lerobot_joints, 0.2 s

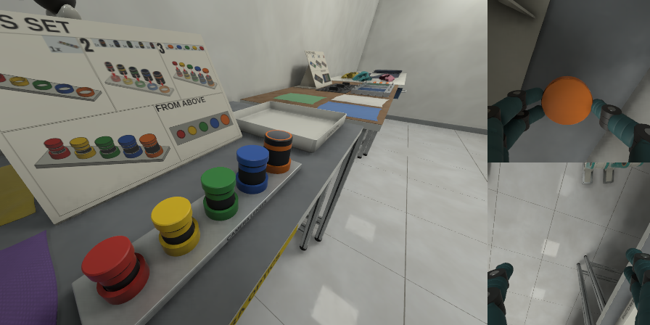R joints 82 83 -38 115 104 -108 -35, 412 -295 255, 1 0 -100, 0 100 0, 126, tips 0 -75 146, 12 74 147, -12 74 147. L joints 72 90 -64 78 -82 78 96, 486 539 88, 1 1 -100, -1 100 1, 52, tips 0 34 145, 12 -37 146, -12 -35 146. Torso joints 445. Base. Head 20 32. Camera 189 31 207, 80 29 -53, 34 -94 0
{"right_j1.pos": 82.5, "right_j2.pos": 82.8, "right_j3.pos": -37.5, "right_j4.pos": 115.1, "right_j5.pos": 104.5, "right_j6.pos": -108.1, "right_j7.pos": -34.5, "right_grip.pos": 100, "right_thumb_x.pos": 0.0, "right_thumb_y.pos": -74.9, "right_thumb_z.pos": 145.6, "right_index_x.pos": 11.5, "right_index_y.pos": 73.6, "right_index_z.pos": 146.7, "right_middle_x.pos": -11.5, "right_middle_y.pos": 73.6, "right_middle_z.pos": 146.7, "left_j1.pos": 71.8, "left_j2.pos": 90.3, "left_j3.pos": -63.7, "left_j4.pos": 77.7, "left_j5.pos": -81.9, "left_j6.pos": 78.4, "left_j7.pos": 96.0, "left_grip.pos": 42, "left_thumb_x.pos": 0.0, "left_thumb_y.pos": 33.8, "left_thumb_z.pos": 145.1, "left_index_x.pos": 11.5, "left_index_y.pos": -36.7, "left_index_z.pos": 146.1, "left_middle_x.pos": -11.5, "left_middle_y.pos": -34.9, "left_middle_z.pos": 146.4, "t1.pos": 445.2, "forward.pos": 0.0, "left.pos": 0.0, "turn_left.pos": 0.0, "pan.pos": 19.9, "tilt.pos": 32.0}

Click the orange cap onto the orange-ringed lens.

{"right_j1.pos": 82.4, "right_j2.pos": 82.9, "right_j3.pos": -37.5, "right_j4.pos": 115.1, "right_j5.pos": 104.5, "right_j6.pos": -108.1, "right_j7.pos": -34.5, "right_grip.pos": 100, "right_thumb_x.pos": 0.0, "right_thumb_y.pos": -74.9, "right_thumb_z.pos": 145.6, "right_index_x.pos": 11.5, "right_index_y.pos": 73.6, "right_index_z.pos": 146.8, "right_middle_x.pos": -11.5, "right_middle_y.pos": 73.6, "right_middle_z.pos": 146.8, "left_j1.pos": 74.3, "left_j2.pos": 93.2, "left_j3.pos": -62.0, "left_j4.pos": 80.0, "left_j5.pos": -82.0, "left_j6.pos": 81.6, "left_j7.pos": 96.4, "left_grip.pos": 30, "left_thumb_x.pos": 0.0, "left_thumb_y.pos": 25.5, "left_thumb_z.pos": 143.4, "left_index_x.pos": 11.5, "left_index_y.pos": -31.1, "left_index_z.pos": 145.8, "left_middle_x.pos": -11.5, "left_middle_y.pos": -27.9, "left_middle_z.pos": 145.4, "t1.pos": 445.3, "forward.pos": -0.2, "left.pos": 0.1, "turn_left.pos": 0.0, "pan.pos": 19.8, "tilt.pos": 32.0}
